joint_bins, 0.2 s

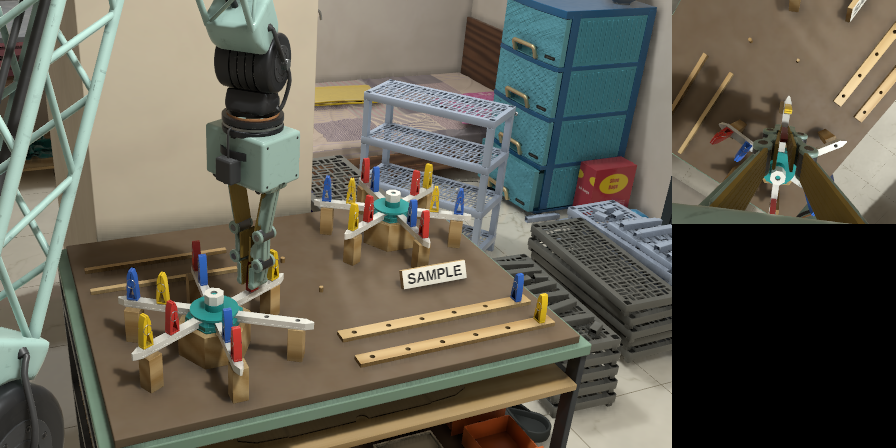R joints 41 27 121 0 32 20, 498 -412 891, 0 0 -100, -88 -47 0, 11. Torso joints 22. Base. Camera -568 -77 1538, 82 -36 -45, -39 -92 5

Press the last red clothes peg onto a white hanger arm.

128 128 128 128 128 128 45 128 128 128 128
